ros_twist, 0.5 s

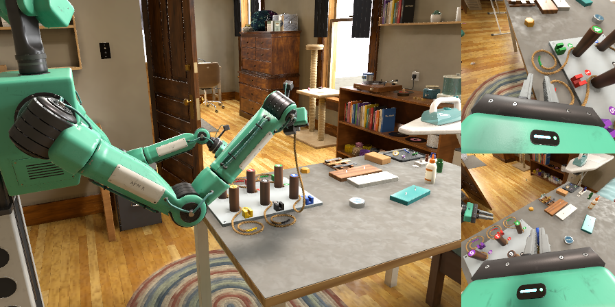R 784 -134 1109, 62 61 -49, 76 -62 19, 6. L 760 263 866, 72 -35 -60, -44 -90 0, 22. Base. Camera 145 -1182 1420, 35 89 -31, 93 -37 -3

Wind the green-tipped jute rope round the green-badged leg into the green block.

right_twist: {linear: {x: -0.032, y: 0.037, z: 0.082}, angular: {x: -0.03, y: -0.06, z: 0.19}}
right_gripper: {position: 0.000}
left_twist: {linear: {x: 0.000, y: 0.000, z: 0.000}, angular: {x: 0.00, y: 0.00, z: 0.00}}
left_gripper: {position: 0.022}
cmd_vel: {linear: {x: 0.000, y: 0.000}, angular: {z: 0.000}}
